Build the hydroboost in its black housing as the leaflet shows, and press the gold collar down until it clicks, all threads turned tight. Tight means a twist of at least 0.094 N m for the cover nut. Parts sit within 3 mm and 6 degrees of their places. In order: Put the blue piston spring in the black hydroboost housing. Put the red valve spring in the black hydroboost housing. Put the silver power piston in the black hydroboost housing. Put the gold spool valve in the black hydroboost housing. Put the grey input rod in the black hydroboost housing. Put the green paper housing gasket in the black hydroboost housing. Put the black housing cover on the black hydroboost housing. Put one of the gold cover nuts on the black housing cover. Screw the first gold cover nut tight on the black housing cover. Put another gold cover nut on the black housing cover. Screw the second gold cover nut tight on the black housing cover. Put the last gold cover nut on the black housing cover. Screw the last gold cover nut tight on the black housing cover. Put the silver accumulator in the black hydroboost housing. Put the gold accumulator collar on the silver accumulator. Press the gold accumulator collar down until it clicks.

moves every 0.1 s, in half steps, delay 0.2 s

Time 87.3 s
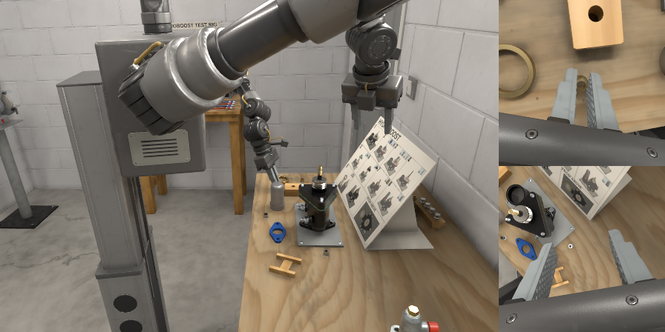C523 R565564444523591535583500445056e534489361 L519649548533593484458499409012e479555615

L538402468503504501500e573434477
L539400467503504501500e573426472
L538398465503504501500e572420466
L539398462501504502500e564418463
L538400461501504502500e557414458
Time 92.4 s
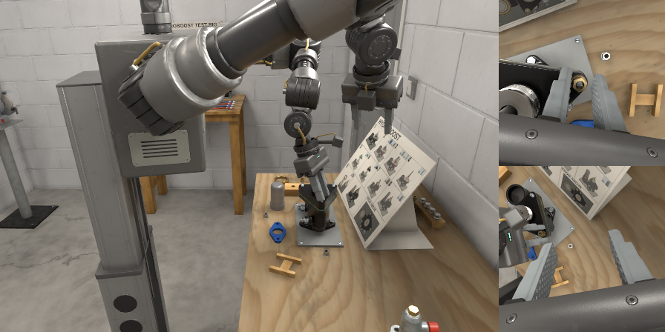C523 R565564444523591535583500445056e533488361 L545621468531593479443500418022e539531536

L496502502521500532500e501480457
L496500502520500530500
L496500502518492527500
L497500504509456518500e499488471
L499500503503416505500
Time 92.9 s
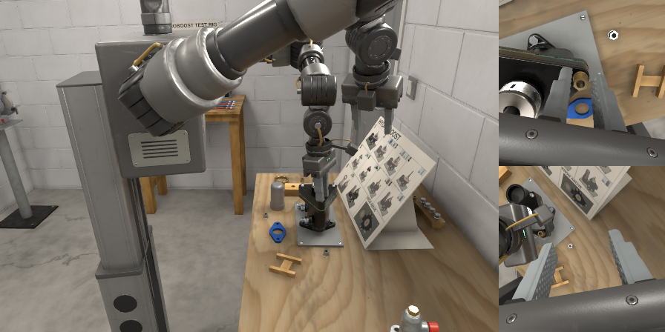C523 R565564444523591535583500445056e533488361 L544621468507600495443500418022e539528527

L499498503500396500500e500502500
L498500501500392500500e501498502
L500500500500392500500
L500502500500394500500e500498500
L500500500500390500500e500496500
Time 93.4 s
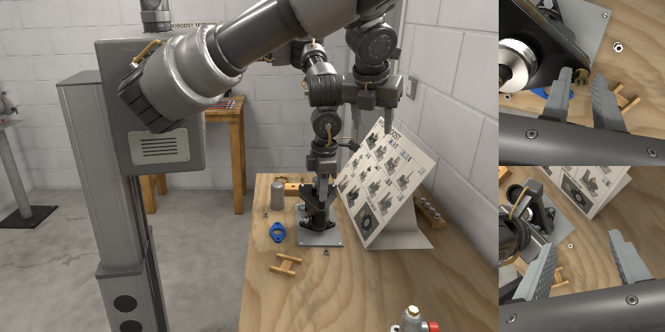C523 R565564444523591535583500445056e533487361 L544621469500600500510500400022e539527524

L497500499500390500500e500494500
L498500501500390500500e500498500
L501498502500392500500
L500498500500394500500e501500502
L500500500500392500500e501500502
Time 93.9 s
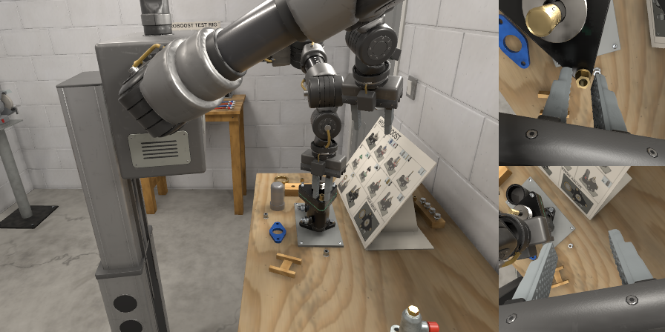C523 R565564444523591535583500445056e533488361 L544622469500600500588500453022e539527523

L499500498500392500500e500496500
L500500500500390500500e500498500
L500500500500392500500
L500500500500400500500
L498502501500436500500
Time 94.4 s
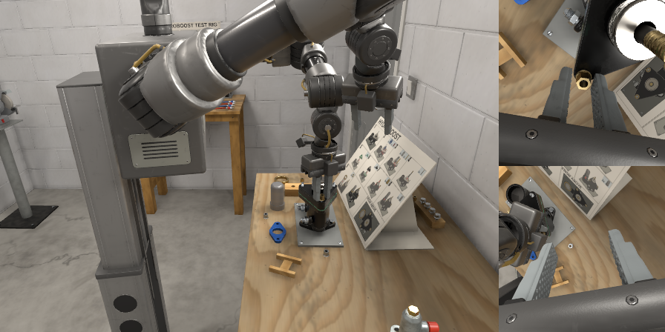C523 R565564444523591535583500445056e533488361 L544622469500600500588500547022e539527524

L501500502500474500500
hold
L499500498500500500478
hold
L498498501
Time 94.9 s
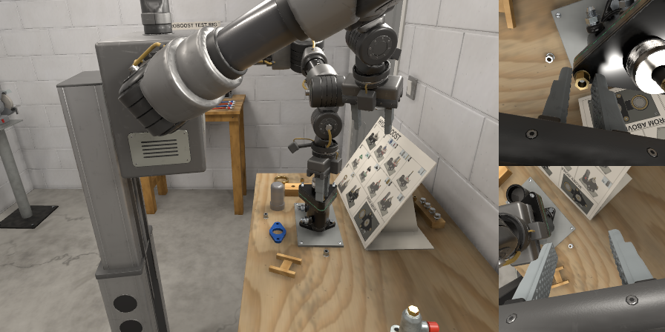C523 R565564444523591535583500445056e533488361 L544622469500600500557500582022e539530525

hold
hold
hold
hold
hold
L497500499500544500500e500482496
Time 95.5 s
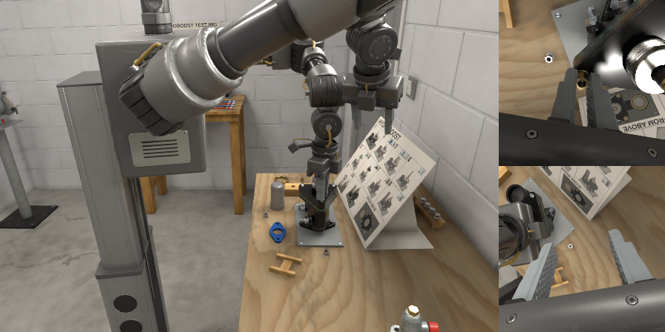C523 R565564444523591535583500445056e533488361 L544622469500600500557500582012e539530524

L497500499500590500500
L497500499500610500500
L497500499500610500500
L497500499500610500500e497472490
L497500499500610500500
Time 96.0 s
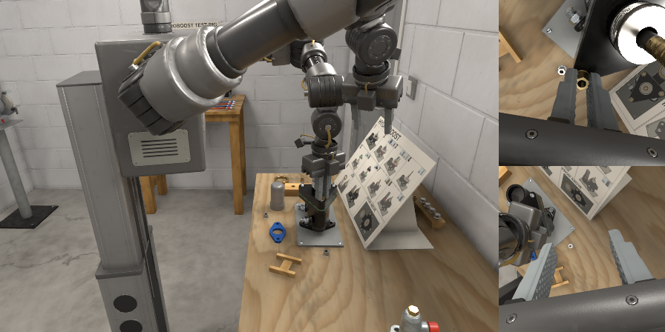C523 R565564444523591535583500445056e533488361 L544622469500600500593500536012e539526523

L497500499500610500500
L497500499500610500500e496470487
L497500499500610500500
L497500499502610499500
L497500499502612499500
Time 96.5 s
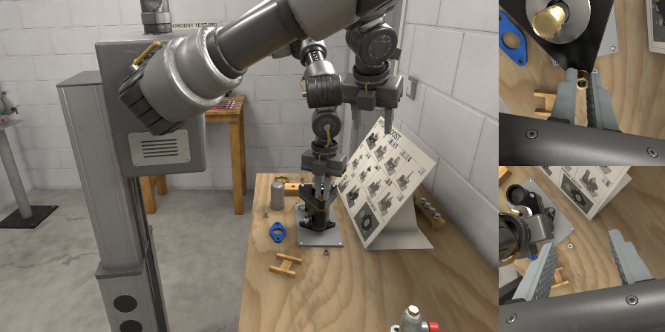C523 R565564444523591535583500445056e533488361 L544622469500600500581500441012e538519521

L497500499500612500500
L497500499500610500500e498492496
L497500499500610500500
L497500499500610500500e500502500
L497500499500610500500e500502500
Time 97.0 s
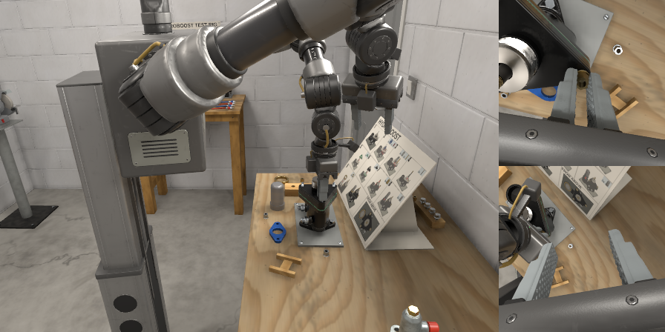C523 R565564444523591535583500445056e533488361 L544622469501600500493500400012e537514517

L497500499500610500500e501506502
L497502499500610500500
L497502499500608500500e500502496
L497502499502610499500e500500496
L497502499502612499500e502504504
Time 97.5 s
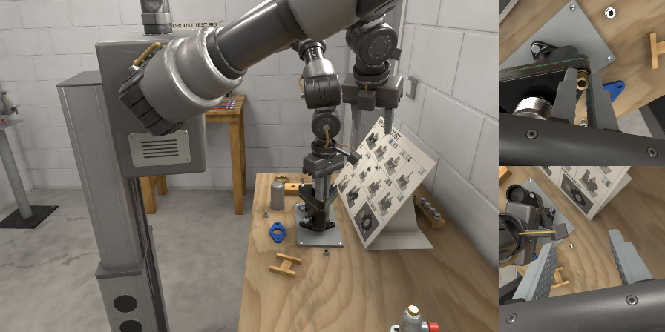C523 R565564444523591535583500445056e533488361 L544622469500600500413500451012e536514517

L497502499500602500500
L497502499500566500500
L497502499500524500500
hold
L497502499500500500500
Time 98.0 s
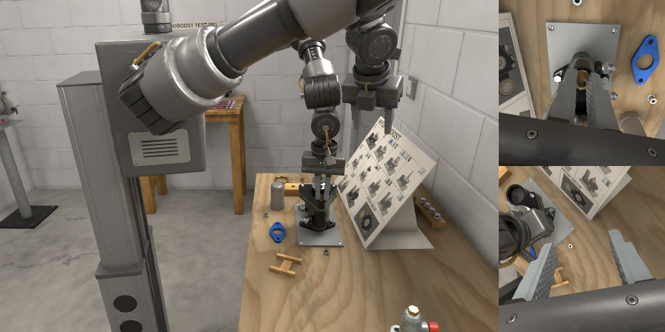C523 R565564444523591535583500445056e533488361 L544622469501600500404501528012e536513516

L497502499500500500510
L497502499500500500509
hold
hold
L500498500500492500500
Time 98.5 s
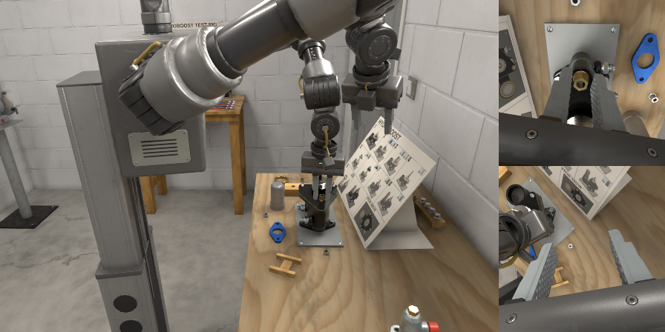C523 R565564444523591535583500445056e533488361 L544622469501600500404501529021e536513516

L500498500500452500500
L500500500500410500500
L501500502500388500500
L501500502500384500500
L500500500500384500500
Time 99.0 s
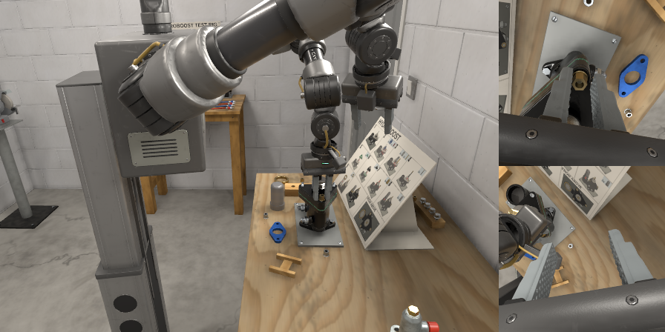C523 R565564444523591535583500445056e533488361 L544622469500600500401500487021e537515518

L500500500500386500500
L500500500500384500500
L500500500500386500500
L500500500499384498500e502522508
L500500500499384498500
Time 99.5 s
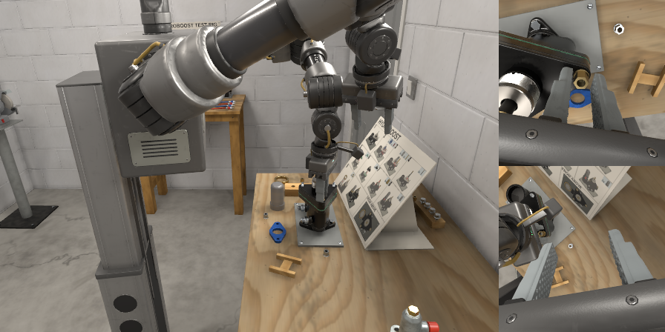C523 R565564444523591535583500445056e533488361 L544622469500600500462500407021e538523522

L498500501500386500500e500504500
L498500501498384501500
L500500500500384500500e501502502
L500500500500384500500e500498500
L499500498500386500500e500496496
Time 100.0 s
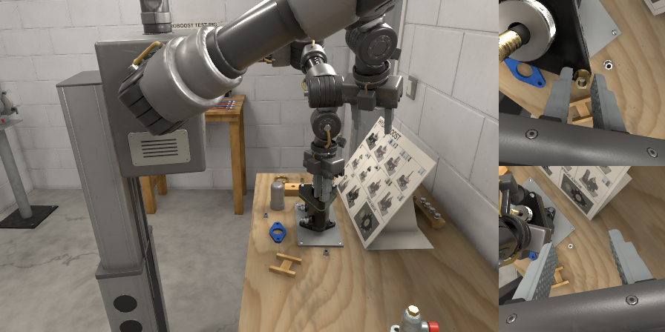C523 R565564444523591535583500445056e533488361 L544622469500600500561499421021e539527524

L498500501500386500500e500496500
L500498500500384500500
L498500501498384501500e500500500
L500498500498384501500
L500502500500392500500e501500502
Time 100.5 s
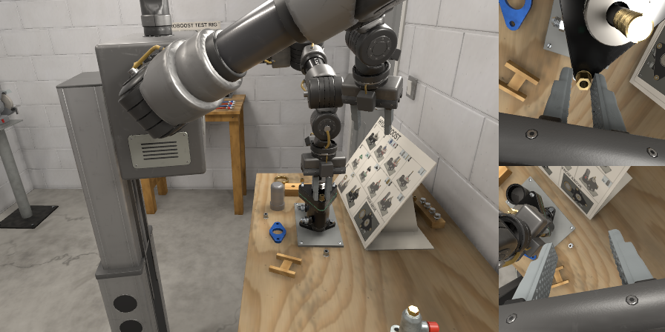C523 R565564444523591535583500445056e533488361 L544622469500600500599500514021e539528524

L498504501500430500500
L502498499500474500500
hold
L498500501500500500479
hold
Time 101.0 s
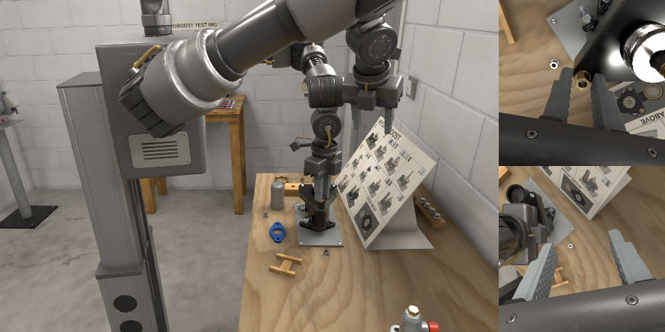C523 R565564444523591535583500445056e533488361 L544622469500600500572500569021e539528524

L500500500
hold
L499500498500508500500
L499500498500548500500e499486494
L499500498500590500500
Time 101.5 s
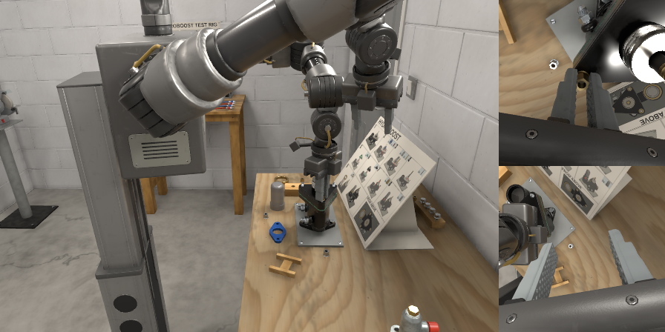C523 R565564444523591535583500445056e533488361 L544622469501600500573500569012e539528524

L499500498500612500500
L499500498500616500500e496472484
L498500496500616500500
L496500497500616500500
L496500497500616500500e495470485
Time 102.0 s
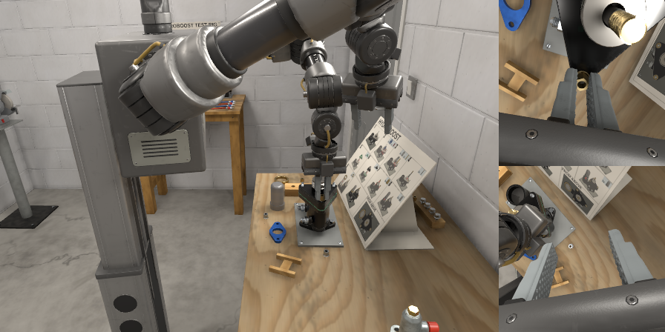C523 R565564444523591535583500445056e533488361 L544622469500600500600500492012e538523522

L496500497502616499500
L496500497502616499500
L496500497500616500500
L496500497500616500500e497490490
L496500497500616500500
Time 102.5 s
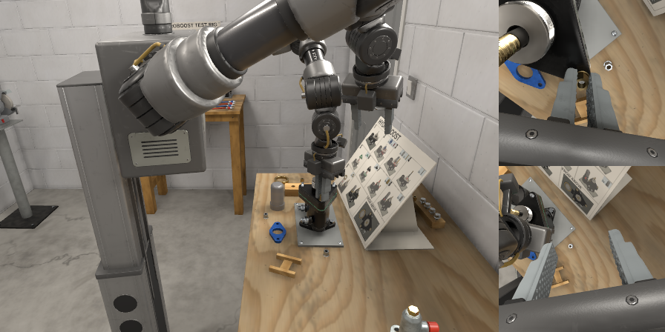C523 R565564444523591535583500445056e533488361 L544622469501600500543500409012e537516518

L497500499500616500500e500502500
L497500499500616500500e503512505
L497500499500616500500
L497500499500616500500e500502496
L497500499502614499500e500500500
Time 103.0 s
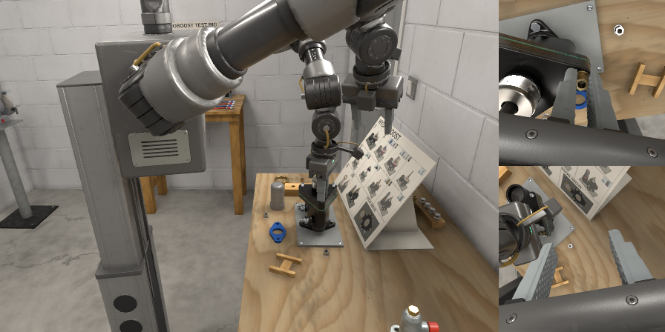C523 R565564444523591535583500445056e533488361 L544622469500600500443500418012e537514517

L497500499502616499500e501504502
L497500499500616500500
L497500499500608500500e499498498
L497500499502568499500
L497500499500526500500
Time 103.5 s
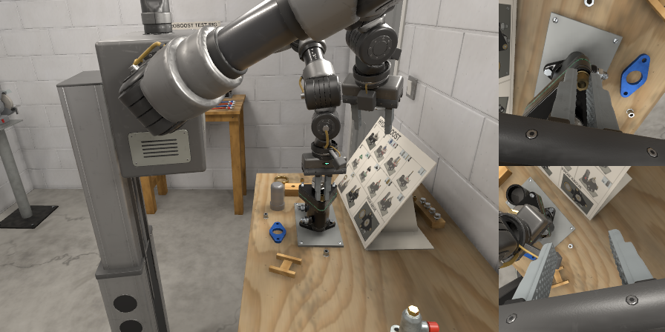C523 R565564444523591535583500445056e533488361 L544622469501600499400501508012e536514517

L497500499500504500500
hold
L498500501500500500510
L498500501500498500509
hold
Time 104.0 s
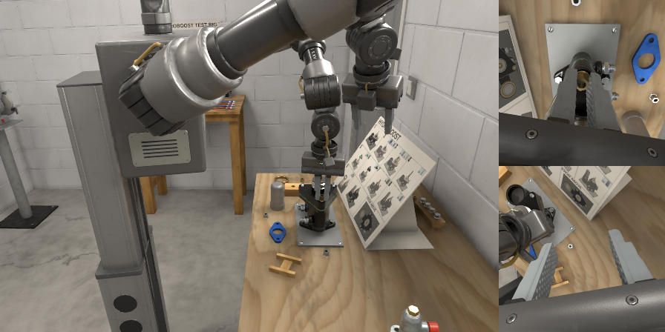C523 R565564444523591535583500445056e533488361 L544622469501600500404501529012e536514517

hold
L500500500500492500500
L500500500500454500500
L500500500500412500500
L501500502500390500500
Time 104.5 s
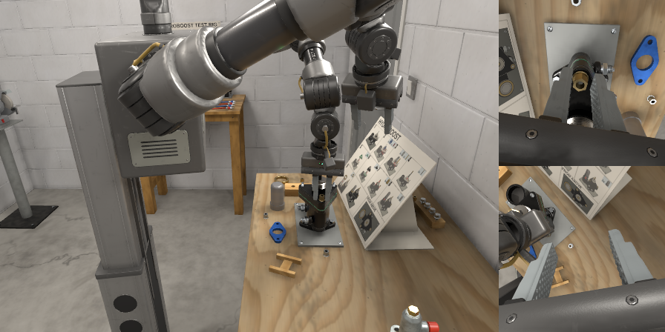C523 R565564444523591535583500445056e533488361 L544622469501600500403501523021e536514517

L501500502500384500500
L500500500500384500500
L500500500500384500500
L498500501500384500500
L500500500500384500500
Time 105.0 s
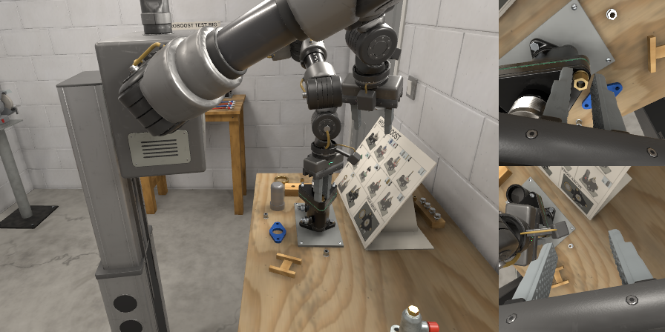C523 R565564444523591535583500445056e533488361 L544622469500600500428500431021e538521521

L500500500500386500500e503522510
L500500500500384500500e502514508
L500500500499384498500e500498500
L498500501500384500500
L500498500500384500500e501498502
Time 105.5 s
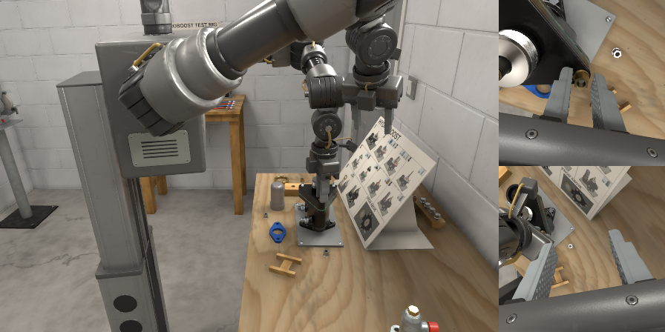C523 R565564444523591535583500445056e533488361 L544622469500600500524500403021e539528524

L498502501500386500500e500504500
L500498500500386500500e500498500
L497500499500384500500e501498502
L500500500500384500500e501504502
L500500500500386500500e501498502
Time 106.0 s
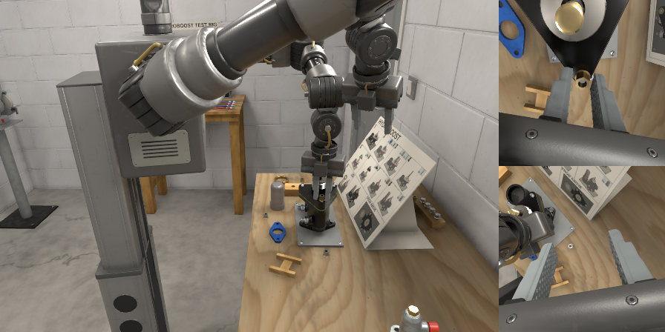C523 R565564444523591535583500445056e533488361 L544622469500600500596500472021e539528524

L500500500498384501500
L497500499500392500500e500494496
L500500500500428500500
hold
hold
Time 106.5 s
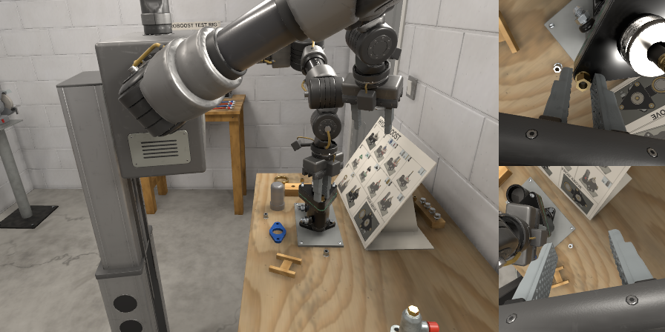C523 R565564444523591535583500445056e533488361 L544622469500600500576500565021e539528524

L498498501500500500479
hold
hold
L497500499
L497500499500508500500e500492500
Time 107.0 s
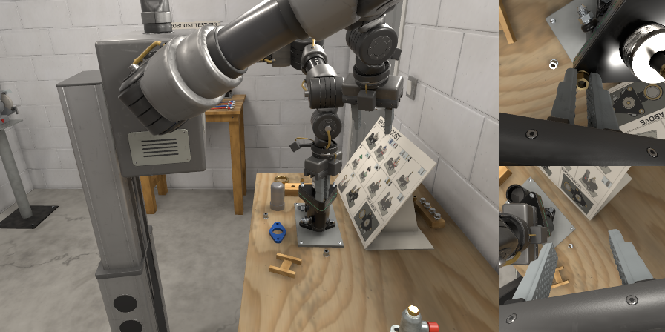C523 R565564444523591535583500445056e533488361 L544622469501600500572500569012e539528524

L497500499500548500500e498482492
L497500499500590500500
L497500499500610500500
L497500499500616500500e496472488
L497500499500616500500
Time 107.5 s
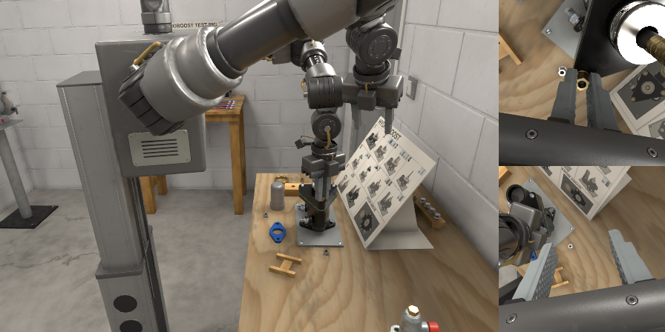C523 R565564444523591535583500445056e533488361 L544622469501600500594499533012e539525523

L497500499502618499500
L497500499502618499500e495470480
L497500499500618500500
L497500499500616500500
L497500499502616499500e497490490
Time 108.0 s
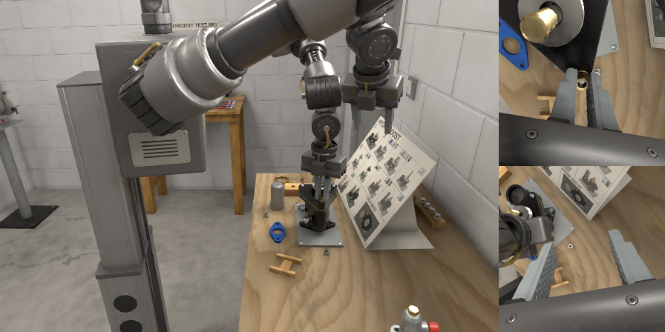C523 R565564444523591535583500445056e533488361 L544622469501600500576499435012e537518519

L497500499502618499500
L497500499500616500500e500500500
L497500499500616500500e501502502
L497500499500616500500e501504502
L497500499500616500500e500502496
